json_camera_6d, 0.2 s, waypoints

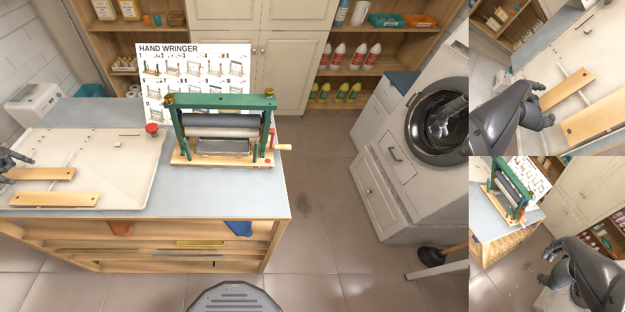R 397 -29 381, 0 64 77, -34 -72 60, 33, tips 15 23 125, 24 70 126, 6 71 126, -10 40 66, -21 39 60. L -669 62 644, 0 72 69, 0 69 -72, 28, tips 15 -30 124, 22 -111 122, 6 -36 72, -9 -33 67, -20 -34 60. Base. Head 0 50. Camera 1438, 0 -64 -77
{"right": {"position": [0.397, -0.029, 0.381], "rotation": [-0.939, 0.265, -0.220, -0.344, -0.725, 0.597], "gripper": 0.033, "thumb": [0.015, 0.023, 0.125], "index": [0.024, 0.070, 0.126], "middle": [0.006, 0.071, 0.126], "ring": [-0.010, 0.040, 0.066], "little": [-0.021, 0.039, 0.060]}, "left": {"position": [-0.669, 0.062, 0.644], "rotation": [1.000, -0.002, 0.004, 0.004, 0.694, -0.720], "gripper": 0.028, "thumb": [0.015, -0.030, 0.124], "index": [0.022, -0.111, 0.122], "middle": [0.006, -0.036, 0.072], "ring": [-0.009, -0.033, 0.067], "little": [-0.020, -0.034, 0.060]}, "base": [0.000, 0.000, 0.000], "head": [-0.001, 0.873]}

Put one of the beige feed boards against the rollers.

{"right": {"position": [0.397, -0.028, 0.380], "rotation": [-0.937, 0.273, -0.216, -0.348, -0.727, 0.591], "gripper": 0.033, "thumb": [0.015, 0.022, 0.125], "index": [0.024, 0.070, 0.126], "middle": [0.007, 0.071, 0.126], "ring": [-0.010, 0.040, 0.066], "little": [-0.022, 0.040, 0.058]}, "left": {"position": [-0.669, 0.051, 0.653], "rotation": [1.000, -0.002, 0.004, 0.004, 0.770, -0.638], "gripper": 0.027, "thumb": [0.015, -0.030, 0.124], "index": [0.022, -0.111, 0.123], "middle": [0.006, -0.036, 0.072], "ring": [-0.010, -0.033, 0.067], "little": [-0.019, -0.034, 0.061]}, "base": [0.000, 0.000, 0.000], "head": [0.004, 0.863]}
